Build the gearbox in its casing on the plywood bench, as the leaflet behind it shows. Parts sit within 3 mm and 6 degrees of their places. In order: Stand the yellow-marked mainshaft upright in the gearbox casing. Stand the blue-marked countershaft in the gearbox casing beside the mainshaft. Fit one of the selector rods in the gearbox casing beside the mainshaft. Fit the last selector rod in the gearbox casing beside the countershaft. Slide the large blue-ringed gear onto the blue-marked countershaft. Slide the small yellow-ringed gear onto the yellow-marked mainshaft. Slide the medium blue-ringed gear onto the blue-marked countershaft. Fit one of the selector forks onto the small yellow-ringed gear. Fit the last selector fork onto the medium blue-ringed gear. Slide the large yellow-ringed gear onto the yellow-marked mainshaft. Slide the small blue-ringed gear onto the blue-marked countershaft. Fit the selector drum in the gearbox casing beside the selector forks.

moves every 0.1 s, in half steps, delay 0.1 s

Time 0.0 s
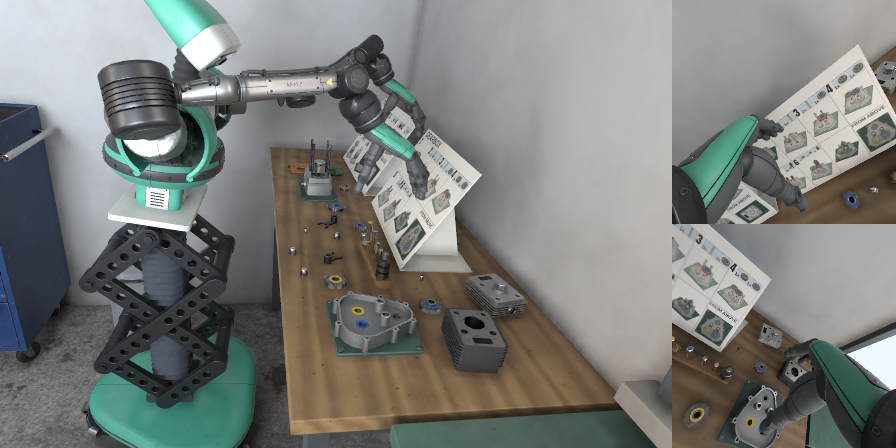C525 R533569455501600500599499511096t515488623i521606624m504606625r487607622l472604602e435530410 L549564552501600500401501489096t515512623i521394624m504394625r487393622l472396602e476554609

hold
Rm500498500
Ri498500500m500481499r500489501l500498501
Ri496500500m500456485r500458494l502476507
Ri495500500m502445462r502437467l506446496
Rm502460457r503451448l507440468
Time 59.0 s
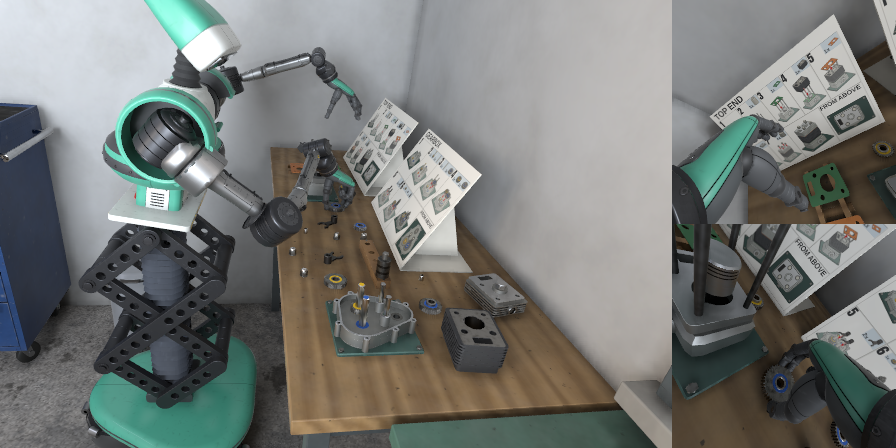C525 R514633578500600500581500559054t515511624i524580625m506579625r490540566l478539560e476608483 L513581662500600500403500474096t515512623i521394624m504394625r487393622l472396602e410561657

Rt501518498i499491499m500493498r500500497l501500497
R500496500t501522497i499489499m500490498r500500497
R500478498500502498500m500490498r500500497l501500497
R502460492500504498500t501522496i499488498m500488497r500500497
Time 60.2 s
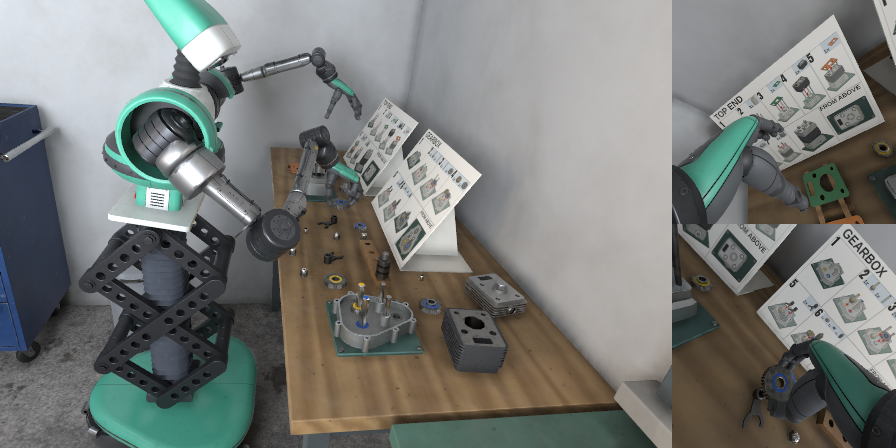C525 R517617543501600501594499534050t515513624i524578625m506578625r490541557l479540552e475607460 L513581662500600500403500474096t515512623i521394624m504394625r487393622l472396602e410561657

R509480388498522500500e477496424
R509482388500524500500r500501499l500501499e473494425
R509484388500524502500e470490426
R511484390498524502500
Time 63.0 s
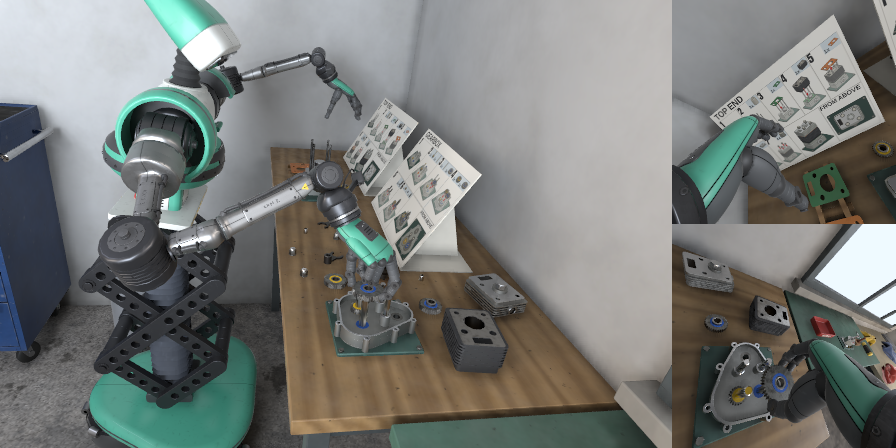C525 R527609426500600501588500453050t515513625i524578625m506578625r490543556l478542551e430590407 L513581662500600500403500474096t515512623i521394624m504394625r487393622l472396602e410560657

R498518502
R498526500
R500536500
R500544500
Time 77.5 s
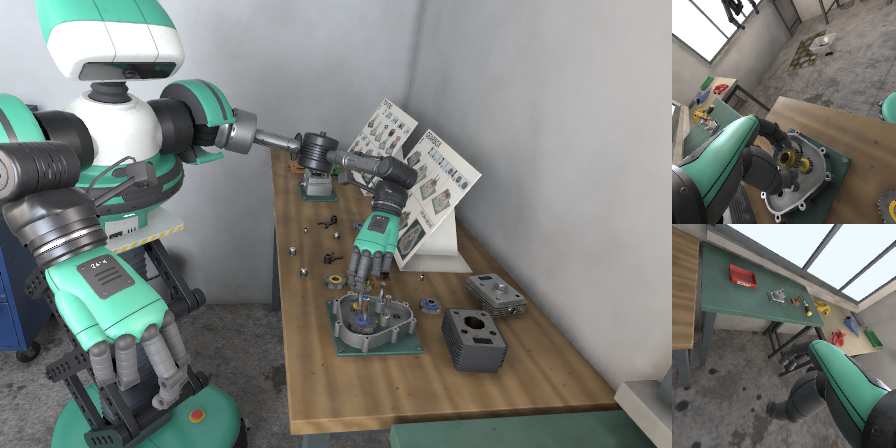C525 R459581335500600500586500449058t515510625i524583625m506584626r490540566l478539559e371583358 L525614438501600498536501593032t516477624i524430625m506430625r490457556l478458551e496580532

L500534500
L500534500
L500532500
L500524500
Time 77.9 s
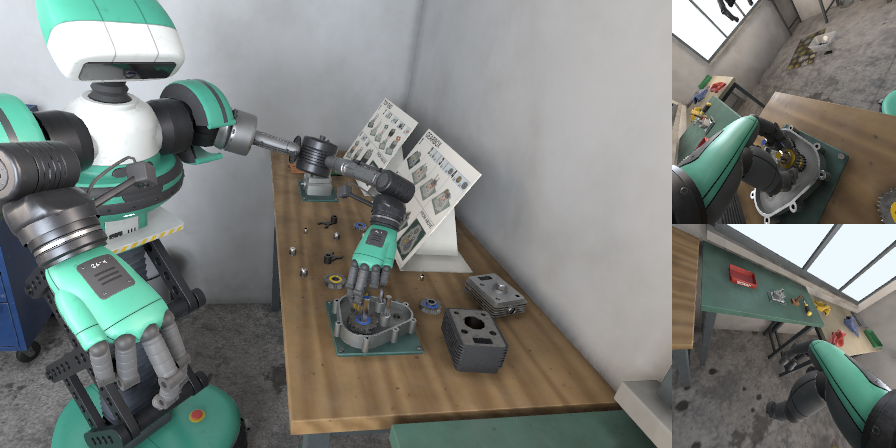C525 R459581335500600500586500449058t515510625i524583625m506584626r490540566l478539559e371583358 L525622438501600498536501593032t516477624i524430625m507430625r490457556l478458551e495582532

L498514500
L498506500
hold
hold
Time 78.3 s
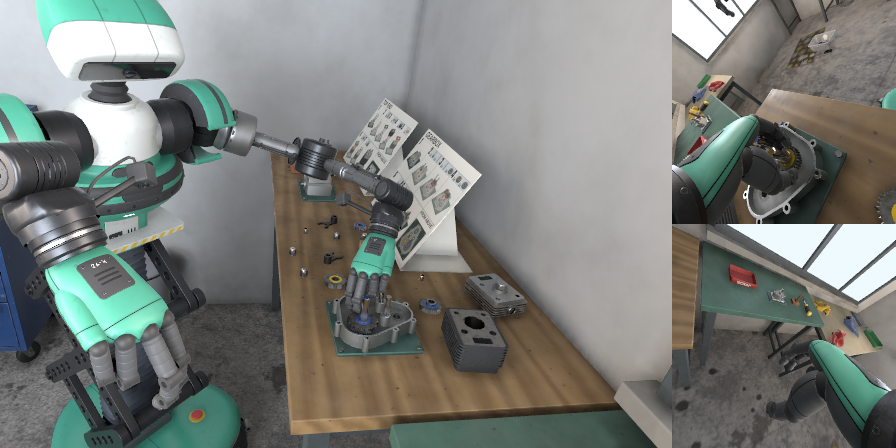C525 R459581335500600500586500449058t515510625i524583625m506584626r490540566l478539559e371583358 L525624438501600498536501593032t516477624i524430625m507430625r490457556l478458551e495583532

L500502500t500491499i499505499m500504499
Lt501500500i500500501m500501500
Lt500501500i500499500m500499500
Lt500501500i500498500m500498500
Lt500501500i500498500m500497500
Lt500502500i500498500
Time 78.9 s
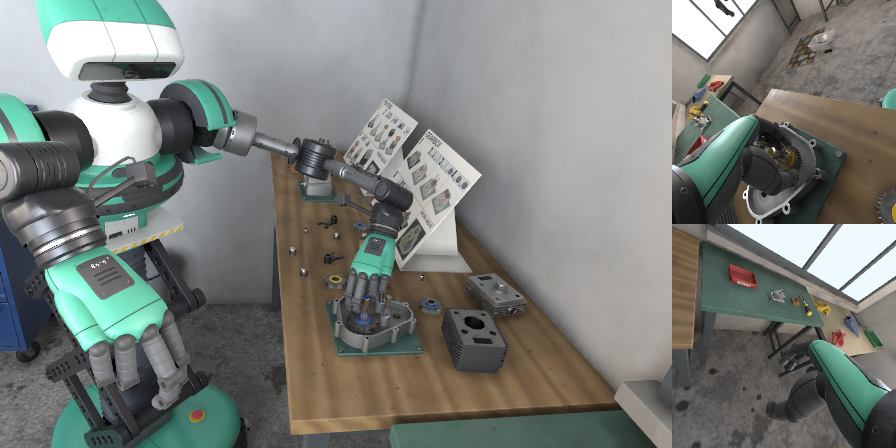C525 R459581335500600500586500449058t515510625i524583625m506584626r490540566l478539559e371583358 L525625438501600498536501593037t516479625i524428626m507427625r490457556l478458551e495583532

hold
hold
L500488502
L500470502
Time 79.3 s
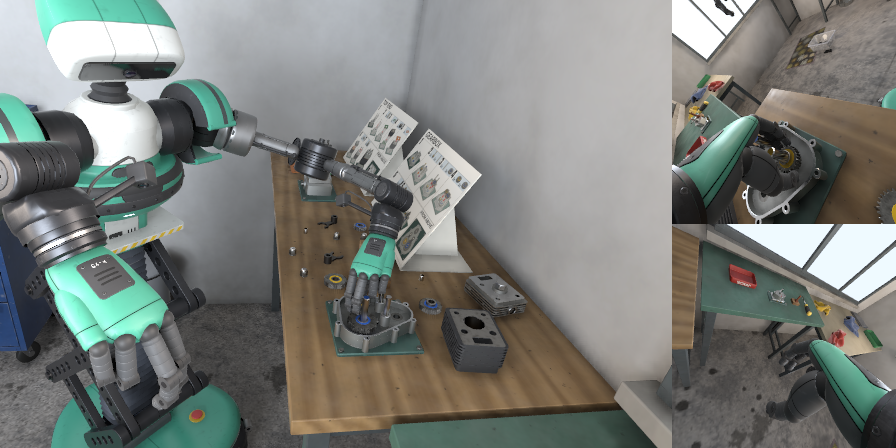C525 R459581335500600500586500449058t515510625i524583625m506584626r490540566l478539559e371583358 L525625438501600498536501593040t516481624i524427626m507426626r490457556l478458551e495583532

L500452500t500504500i500494500m500495500r500501502l500501501
L500438500t500506500i500492500m500493500r500502504l501502505e509474498
L509434504500494500500r500501503l500501504e508470500
L525442509502484502500r500501506l501502504
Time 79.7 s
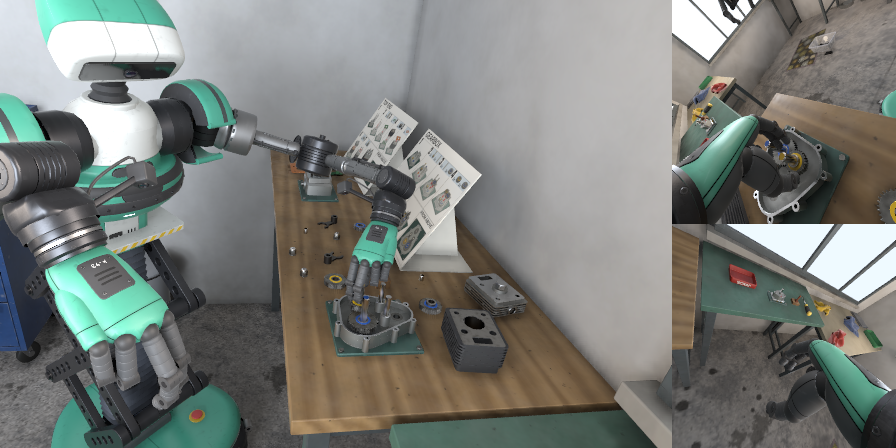C525 R459581335500600500586500449058t515510625i524583625m506584626r490540566l478539559e371583358 L525614438501600498535501594050t516485625i524421626m507420626r490459559l478460554e496578532

L547460518502476502500l501501504
L572482529502470500500r500501505l501500504
L587502535500466500500r500500502
L589520535500464500500r500500502
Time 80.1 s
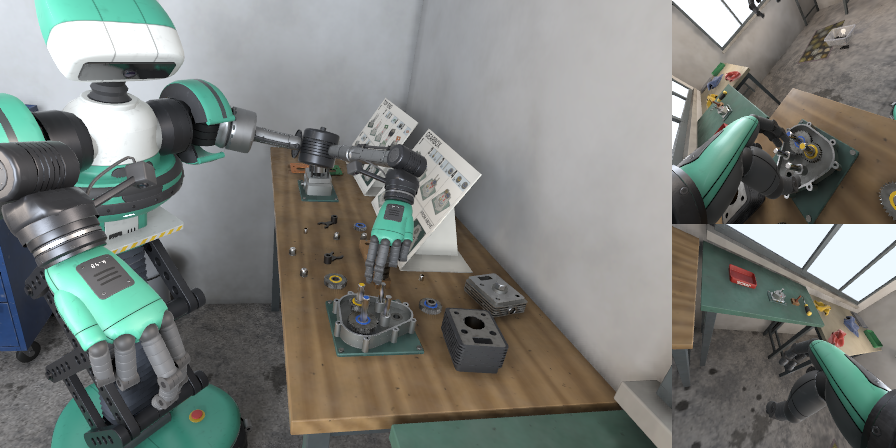C525 R459581335500600500586500449058t515510625i524583625m506584626r490540566l478539559e371583358 L537607443500600499517501598053t516487624i524419626m507419626r490460565l479461559e496576533

L583538532502464500500l500500501
L580548529502466500500
L576554528502466500500
L572556529500466500500
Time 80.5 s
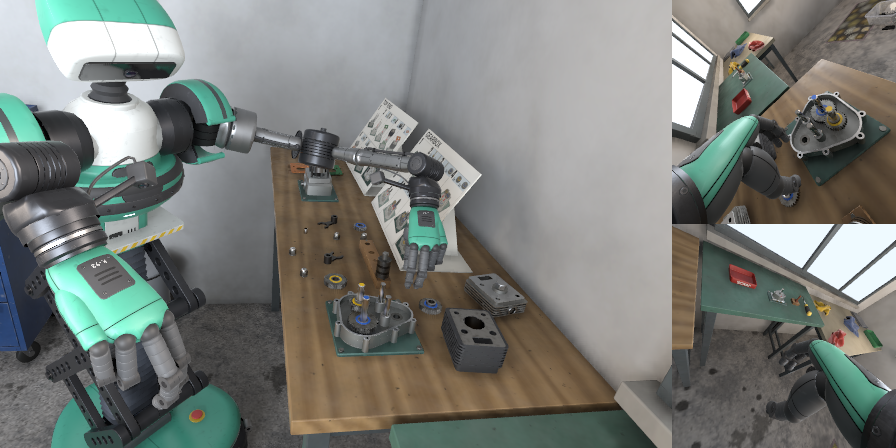C525 R459581335500600500586500449058t515510625i524583625m506584626r490540566l478539559e371583358 L554615450499600500492500600053t516487624i524419626m507419626r490460566l478461560e496577531

L560550525500472498500
L541540517500480498500
L525526509500486498500
Le502496500
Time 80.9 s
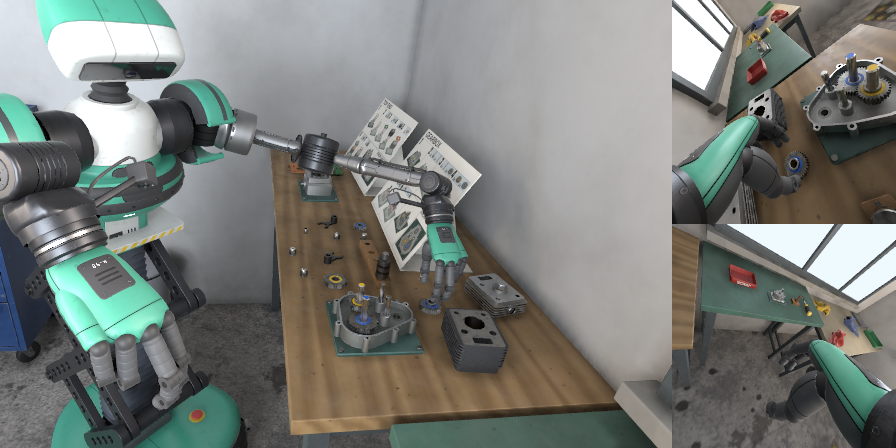C525 R459581335500600500586500449058t515510625i524583625m506584626r490540566l478539559e371583358 L566625455499600500473500596053t516487624i524419626m507419626r490460566l478461560e496580529

hold
hold
hold
L498516500
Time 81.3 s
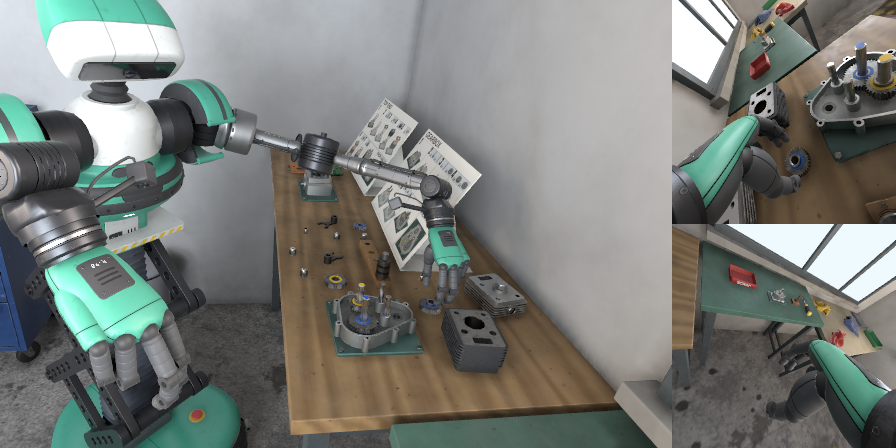C525 R459581335500600500586500449058t515510625i524583625m506584626r490540566l478539559e371583358 L566625455500600500472500596053t516487624i524419626m507419626r490460566l478461560e496579529

L498530500502502500500
L498536500
L498532498
L498520500
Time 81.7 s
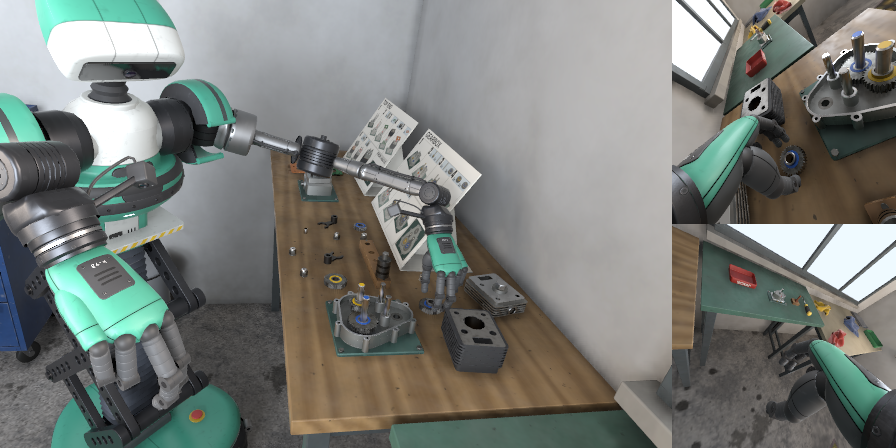C525 R459581335500600500586500449058t515510625i524583625m506584626r490540566l478539559e371583358 L566631455499600501473499596053t516487624i524419626m507419626r490460566l478461560e496581528

hold
hold
hold
Lt499497500i500503500m500503500
Lt499495500i500505500m500505500
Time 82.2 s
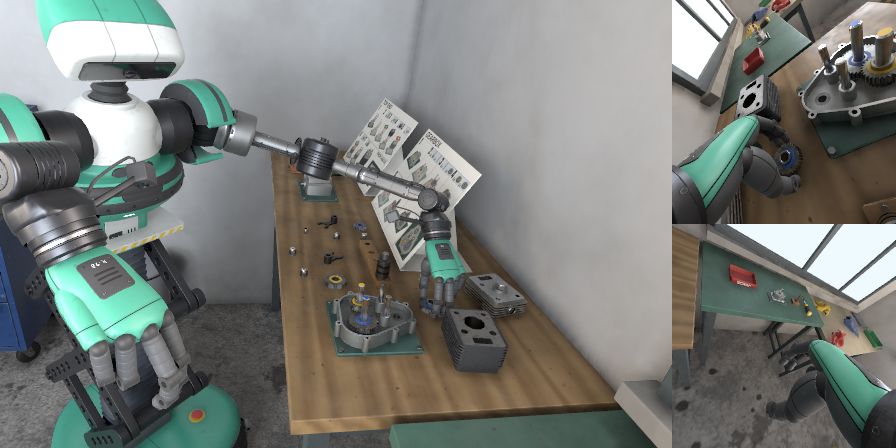C525 R459581335500600500586500449058t515510625i524583625m506584626r490540566l478539559e371583358 L566633454499600501473499596052t515486624i524420626m507419626r490460566l478461560e496582528

Li500506500m500505500
Lt500496500i500506500m500506500
Lt500496500i500506500m500506500
Lt500497499i499502499m500502499
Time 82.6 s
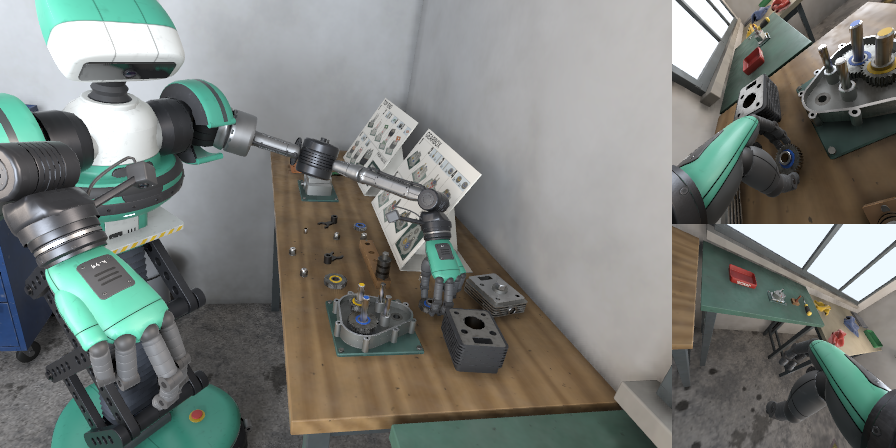C525 R459581335500600500586500449058t515510625i524583625m506584626r490540566l478539559e371583358 L566633454499600501473499596042t515483625i524426626m507425626r490460566l478461560e496582528

Lt501489498i499505499m500504498r500500498l500500498
Lt502481496i499508498m499507497r500500497l501500497
L500496500t502479496i499510498m499509497r500500497
L500478500498502498500t501479496i499511498m500510498r500500497l501499497
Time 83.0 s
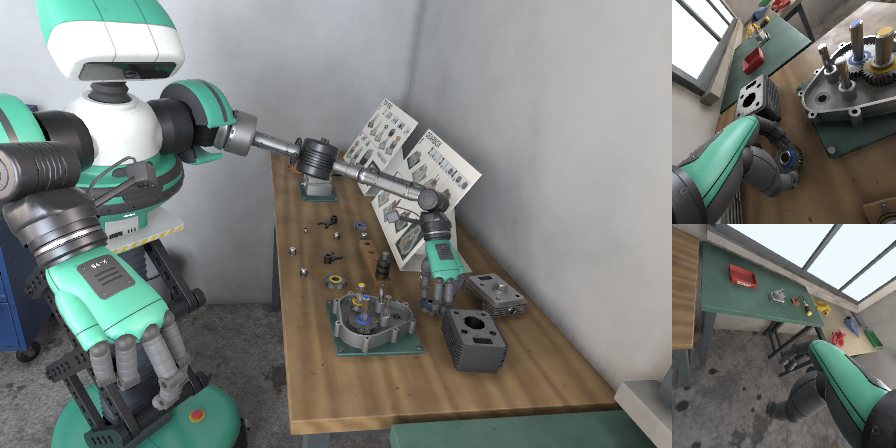C525 R459581335500600500586500449058t515510625i524583625m506584626r490540566l478539559e371583358 L566633455499600501473499596040t515481624i524426625m506426625r490460564l479461557e496582528

L496458497498508498500r500500497
L479440485500520500500r500500497l500500498
L459434473500530500500r500500497l500500498
L445432462500536500500
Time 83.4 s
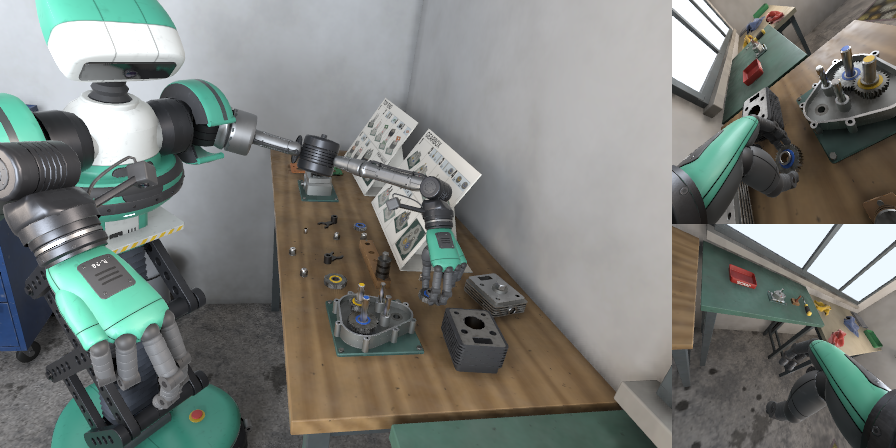C525 R459581335500600500586500449058t515510625i524583625m506584626r490540566l478539559e371583358 L562622452500600500485500599040t515481624i524427625m507426626r490460560l479460554e497579528

L439436459500536500500m499510497r500499497l500499498
L435438458500538500500
L433442457500538500500e506480481
L430452453500538502500r500499499l500499498e505482475
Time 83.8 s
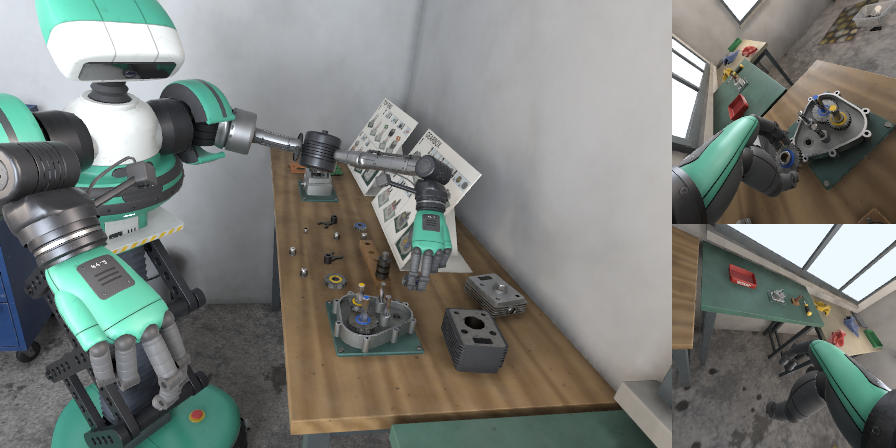C525 R459581335500600500586500449058t515510625i524583625m506584626r490540566l478539559e371583358 L547608441501600500516500599040t515481624i524427625m506426625r490459557l478459552e498575525

L425470449500538502500e504492472
L423492447500536502500
L427506450500534500500m500510497r499499499
L441512461500528500500
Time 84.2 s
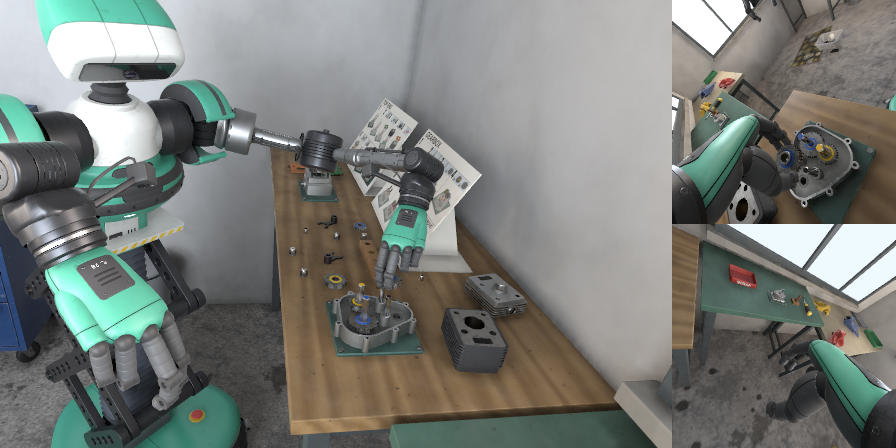C525 R459581335500600500586500449058t515510625i524583625m506584626r490540566l478539559e371583358 L531607430501600500541500591040t515481624i524427625m506426625r490458556l478458551e498575519

L457512473500520500500
L478508487500510502500
L493502496
hold
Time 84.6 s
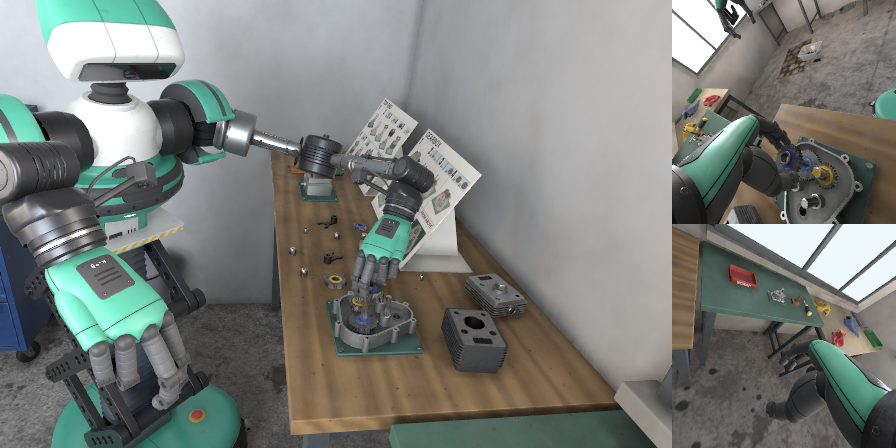C525 R459581335500600500586500449058t515510625i524583625m506584626r490540566l478539559e371583358 L527609428500600500547500588040t515481624i524427625m506426625r489458556l478458551e498577516

hold
L496506497
L495512495498500498500
L496516497
L500516500
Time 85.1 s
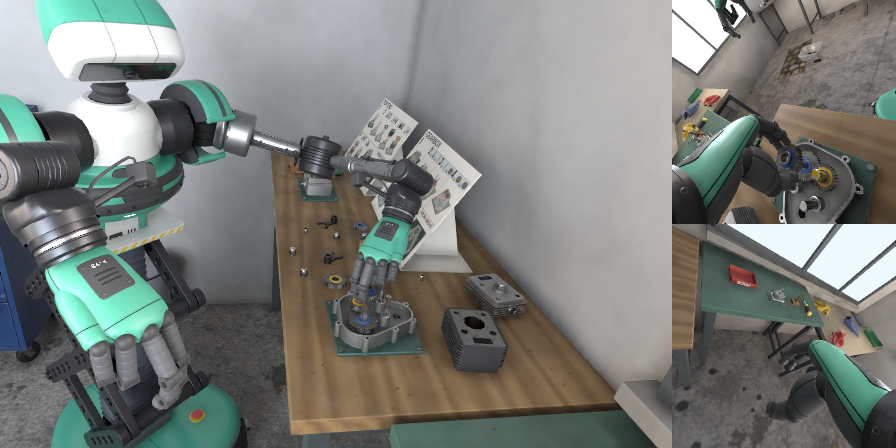C525 R459581335500600500586500449058t515510625i524583625m506584626r490540566l478539559e371583358 L527610427501600499547500588040t515481624i524427625m506426625r489458556l478458551e498578516

L500524500
L498530500
L498534500
L500534500
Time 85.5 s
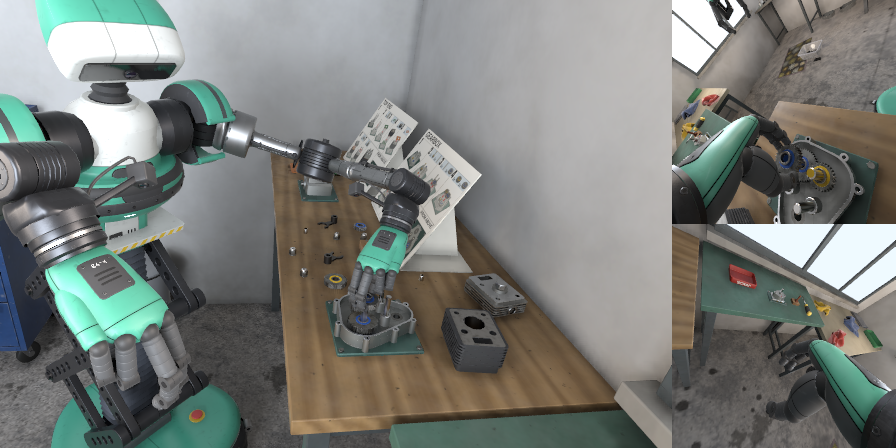C525 R459581335500600500586500449058t515510625i524583625m506584626r490540566l478539559e371583358 L527616427501600499547500588040t515481624i524427625m506426625r489458556l478458551e497580516

L500534500
L500532500
L500524500
L500514500
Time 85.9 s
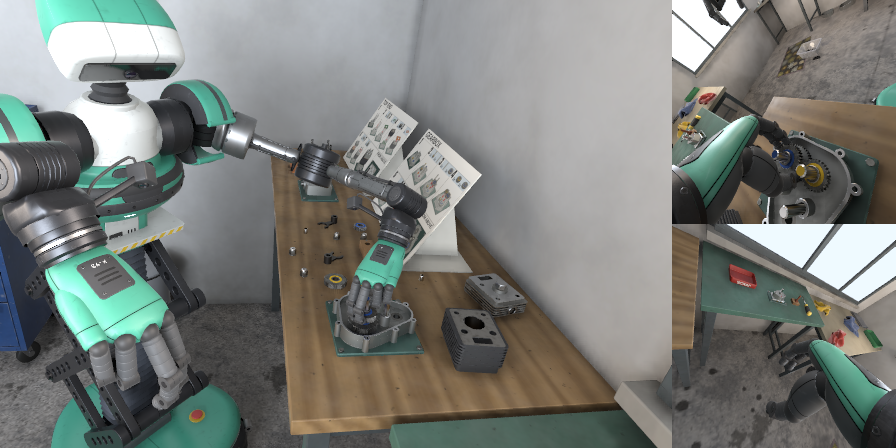C525 R459581335500600500586500449058t515510625i524583625m506584626r490540566l478539559e371583358 L527624427501600499547500588040t515481624i524427625m506426625r489458556l478458551e496583516

hold
L500502500
hold
hold
